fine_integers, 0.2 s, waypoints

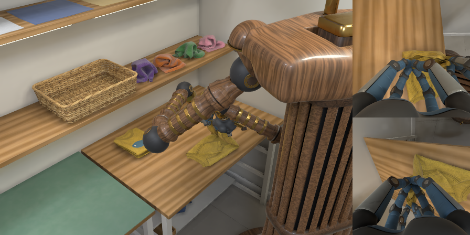R 472 102 144, 40 -38 -84, 30 92 -27, 5, tips 0 -11 179, 10 -1 180, 0 14 178, -12 0 179. L 595 166 145, 13 -53 -84, -36 -82 46, 0, tips 0 10 179, 10 -1 180, -2 -10 179, -17 1 177. Base. Camera -841 788 1196, 80 -24 -55, -31 -95 -3
47182,10181,14407,3210,26194,-4654,528,0,-1056,17936,1030,-78,18030,-21,1432,17780,-1243,48,17925,59470,16580,14460,25639,-4303,3011,38,0,1028,17893,979,-74,17994,-199,-970,17899,-1652,64,17656,0,0,0

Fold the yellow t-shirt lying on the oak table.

45876,12476,13599,3069,25740,-5298,0,0,2146,15542,-3457,-11,14067,-27,-2835,14374,3253,16,14167,58263,18843,13537,25075,-4261,3445,0,0,-2153,15538,-3484,3,14011,17,3413,14061,2199,29,14682,-7,3,3
